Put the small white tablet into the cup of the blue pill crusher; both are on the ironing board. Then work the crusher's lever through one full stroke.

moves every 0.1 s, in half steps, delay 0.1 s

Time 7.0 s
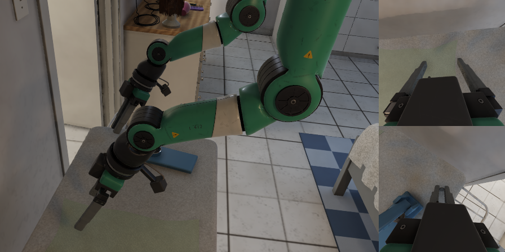C534 R463640444455587479458500591013e543556461 L459639369452588504508500600080e542556362

R633478481482466529500
R626480467480466528500
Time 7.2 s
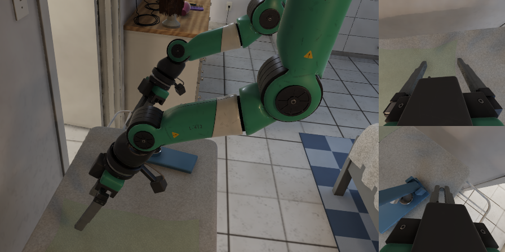C534 R474638444451582471450501586013e556556462 L459639369452588504508500600080e542556362

R614484458481468527500
R587492451484474524500
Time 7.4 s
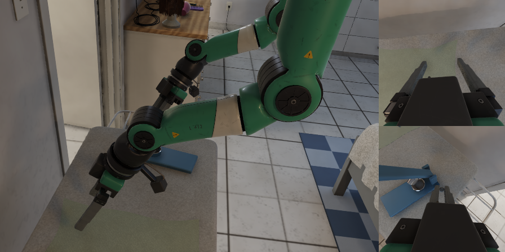C534 R484637442448577462442501581013e566555460 L459639369452588504508500600080e542556362

R560498453487480516500
R533502466492488510500
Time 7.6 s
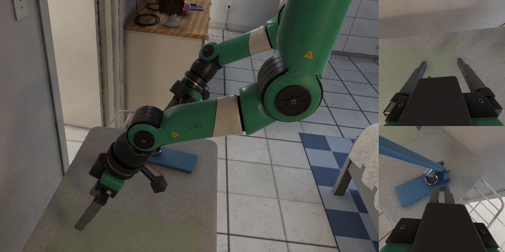C534 R493636439447571454435500576013e571553457 L459639369452588504508500600080e542556362

hold
hold
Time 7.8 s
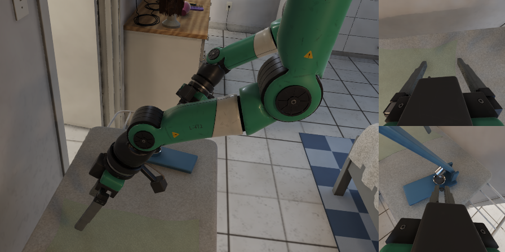C534 R496636435446568450432500573013e573553456 L459639369452588504508500600080e542556362

hold
hold
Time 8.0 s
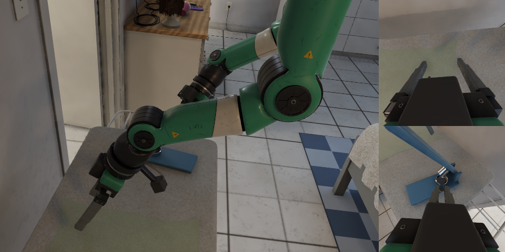C534 R497636434446567449431500573013e573553456 L459639369452588504508500600080e542556362

R484506485
R471512471
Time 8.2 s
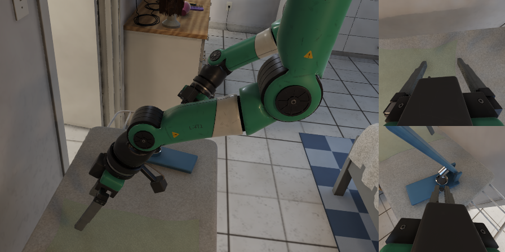C534 R497636434446567449431500573013e573553456 L459639369452588504508500600080e542556362

R462516461
R464516462
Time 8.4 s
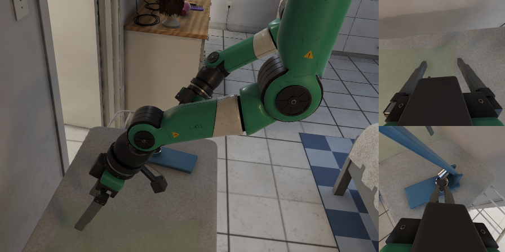C534 R494637432446567449431500573013e572553458 L459639369452588504508500600080e542556362

R472514469
R479512478500500500510
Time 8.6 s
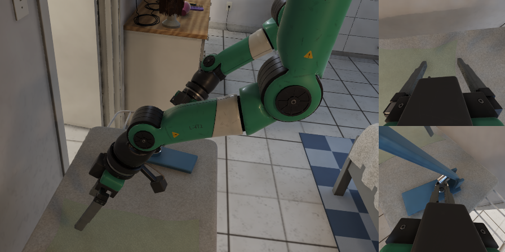C534 R491639428446567449431500573013e567555462 L459639369452588504508500600080e542556362

R487508488500500500505
hold
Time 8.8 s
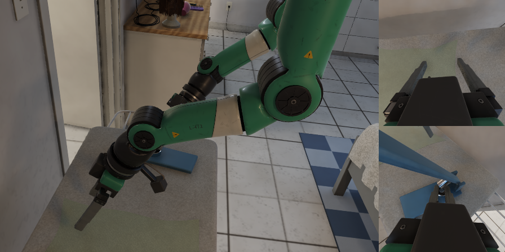C534 R489640427446567449431500573022e566555463 L459639369452588504508500600080e542556362

hold
hold
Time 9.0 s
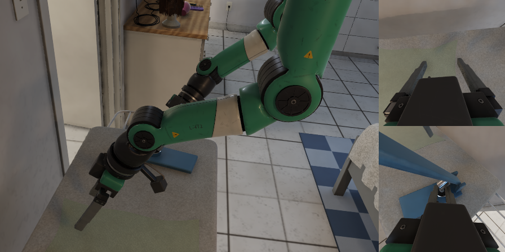C534 R489640427446567449431500573018e565555463 L459639369452588504508500600080e542556362

hold
R511492509
R522478520500500500482
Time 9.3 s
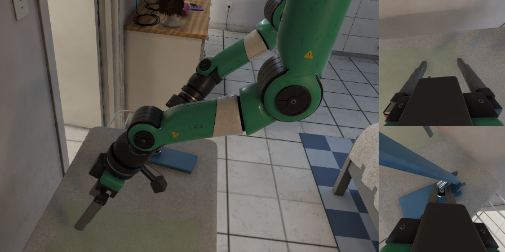C534 R489640427446567449431500573018e565555463 L459639369452588504508500600080e542556362

R534456533500502500500
R536436538503504499500
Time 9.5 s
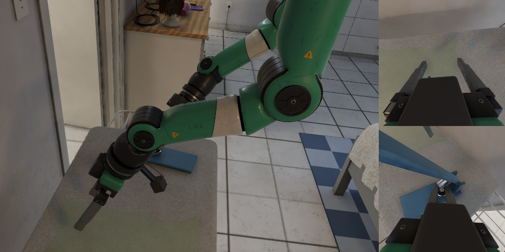C534 R490639428446567449431500573018e567555463 L459639369452588504508500600080e542556362

R531412536503506499500
R520394530
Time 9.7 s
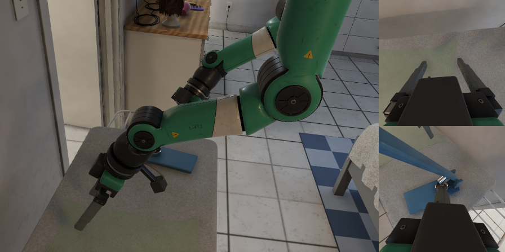C534 R493634431446567450432500573000e573553461 L459639369452588504508500600080e542556362

R509382515501504498500
R501380498502502496500
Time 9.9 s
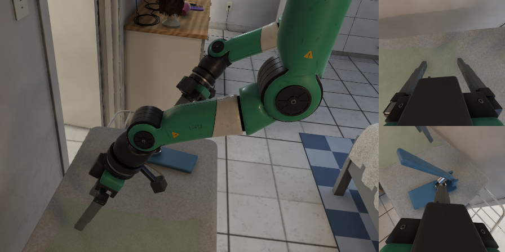C534 R495627433445568451433500574000e579551458 L459639369452588504508500600080e542556362

R499392476504500495500
R502408458504496495500
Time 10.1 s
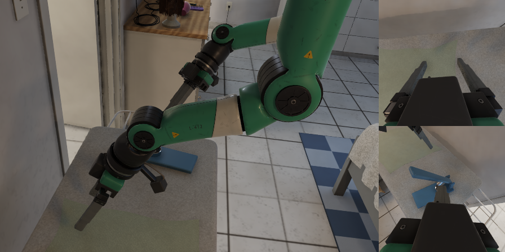C534 R496615434446569452434500575000e585548458 L459639369452588504508500600080e542556362

R501438449503494497500
R501464449
